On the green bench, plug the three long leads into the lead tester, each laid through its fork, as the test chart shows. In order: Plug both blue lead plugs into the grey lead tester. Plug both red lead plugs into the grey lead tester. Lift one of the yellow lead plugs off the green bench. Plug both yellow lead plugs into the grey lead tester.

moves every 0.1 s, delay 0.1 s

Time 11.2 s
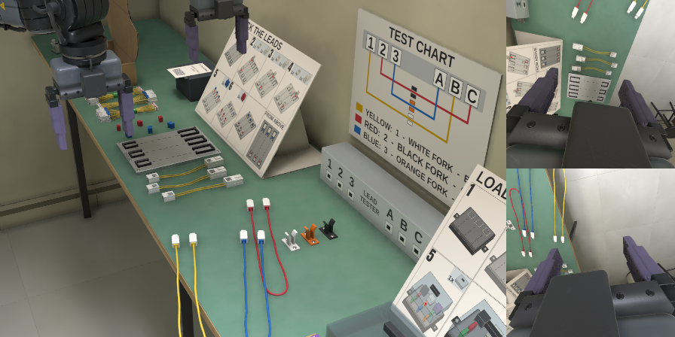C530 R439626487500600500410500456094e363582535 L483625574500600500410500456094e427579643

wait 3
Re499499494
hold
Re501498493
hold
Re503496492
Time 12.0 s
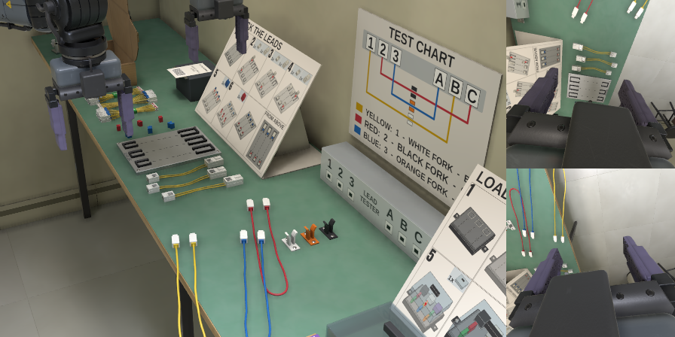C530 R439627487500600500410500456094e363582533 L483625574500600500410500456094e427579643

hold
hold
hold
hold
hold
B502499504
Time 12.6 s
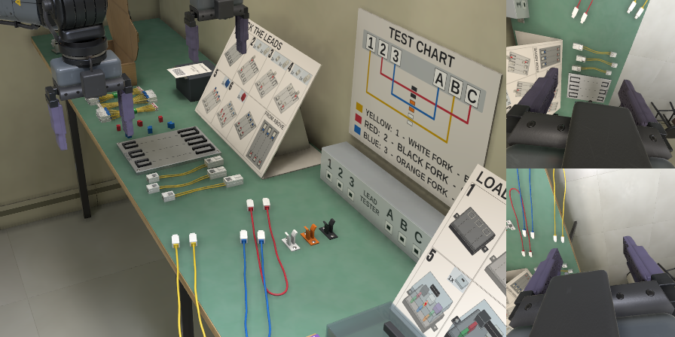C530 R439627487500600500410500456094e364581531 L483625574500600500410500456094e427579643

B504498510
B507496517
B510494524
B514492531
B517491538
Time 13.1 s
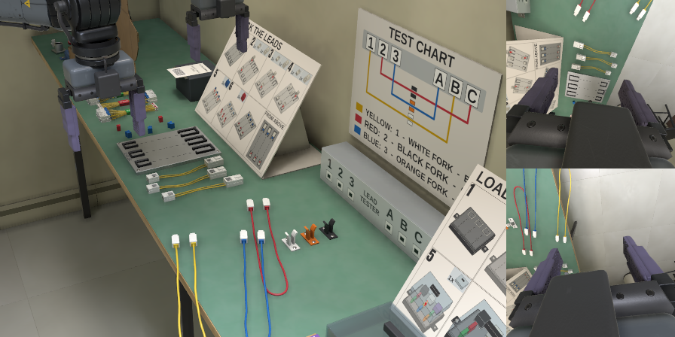C530 R444627486500600500412500452094e366581526 L484625576500600500413500452094e424579642

B519490544
B522489550
B524488555
B526487560
B529485565
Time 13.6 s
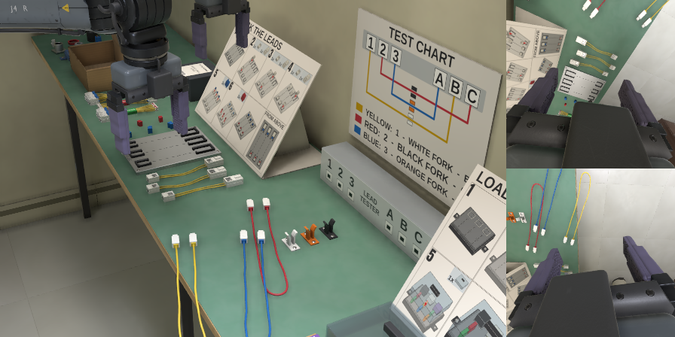C530 R461627485500600500422500437094e378581511 L485625580500600500422500437094e414579635

B531484570
B532484573
B533484576
B535484579
B536483581
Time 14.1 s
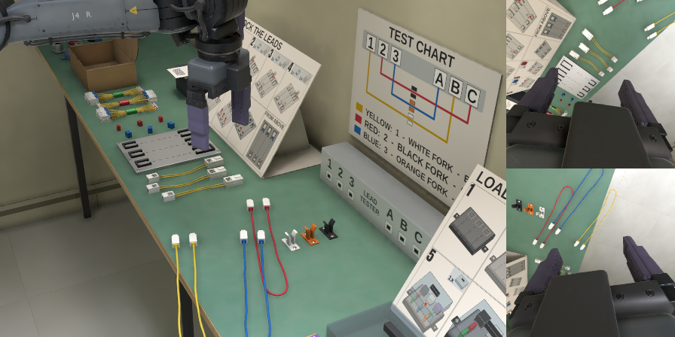C530 R491627491500600500445500417094e401581493 L485625589500600500445500417094e402579622

B536482582
B536482582
B537483582
B537483582
B536483581
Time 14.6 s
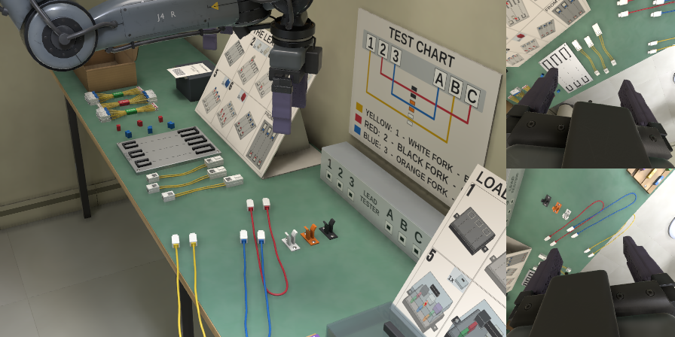C530 R519627506500600500473500404094e432581480 L483625597500600500474500404094e394579603

B534483579
B533483577
B533484574
B531485571
B529485567
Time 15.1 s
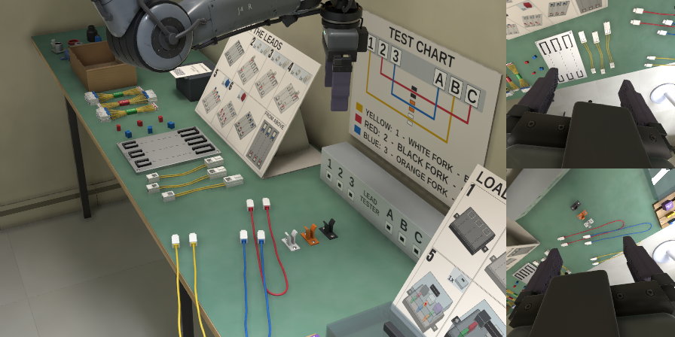C530 R539627528500600500503500400094e465581477 L478625604500600500503500400094e391579583

B527486561
B525487556
B522489551
B520490546
B517491539
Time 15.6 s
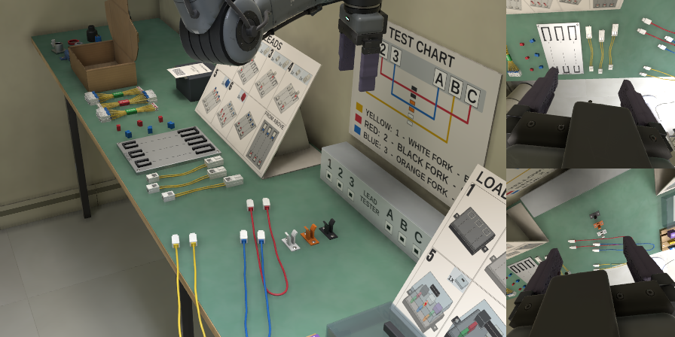C530 R549627547500600500525500403094e489581482 L473625609500600500525500403094e393579568

B514492533
B511494526
B508495519
B505497512
hold
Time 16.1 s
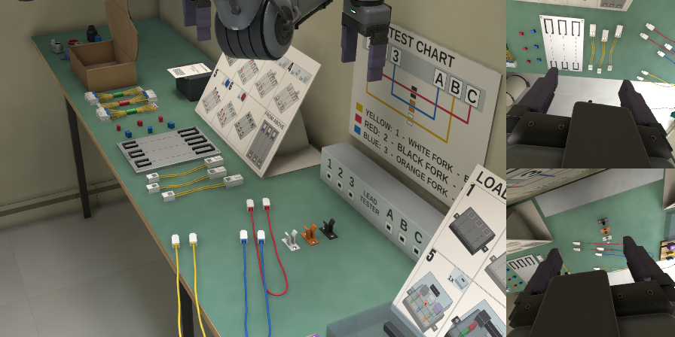C530 R553626557500600500535500406094e501581487 L470625610500600500535500406094e396579561

hold
hold
hold
hold
R500502500 L500501500
R500507500e500507500 L500507500e500507500
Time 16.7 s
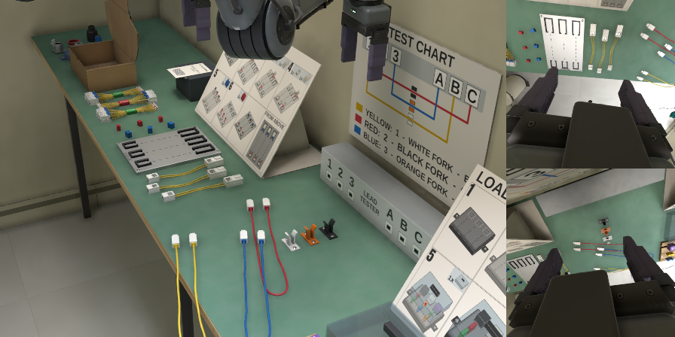C530 R553627558500600500535500406094e502581487 L470625610500600500535500406094e396579561

R500514500e501515500 L500514500e500515500
R499520500e500520500 L500520500e500520500
R500525500e498521501 L500525500e501520498
R500525500e498521501 L500525500e501520498
R500521500e500520500 L500521500e500520500
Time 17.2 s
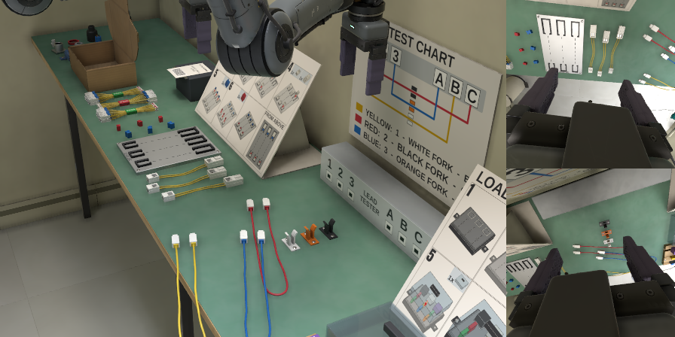C530 R553635558500600500535500406094e501588487 L470634610500600500535500406094e396586560

R500520500e500520500 L500520500e500520500
R500520500e500520500 L500521500e500520500
R500520500e500520500 L500520500e500520500
R500519500e500520500 L500518500e500520500
R500518500e501520499 L500518500e499520500
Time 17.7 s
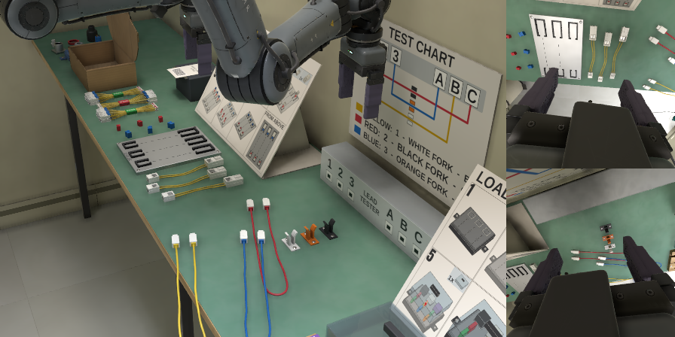C530 R553646557500600500535500406094e501599487 L470645610500600500535500406094e396597560

R500514500e502520499 L500515500e499520502
R500507500e502513499 L500508500e499514503
hold
L500500500
hold
